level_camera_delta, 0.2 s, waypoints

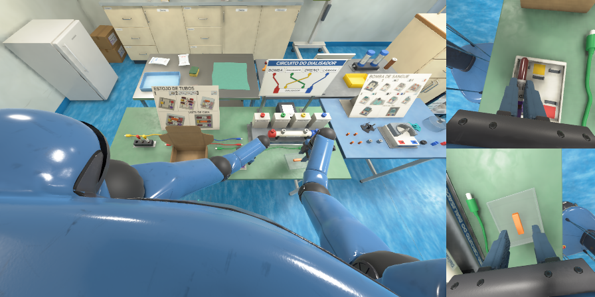R 473 798 380, 0 100 0, 0 0 -100, 40. L 91 846 356, -50 85 -16, -2 17 98, 15. Base. Camera 1714, 0 88 48, 100 0 0

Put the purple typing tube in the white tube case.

R500500500 L498510499500501499497 B500500500
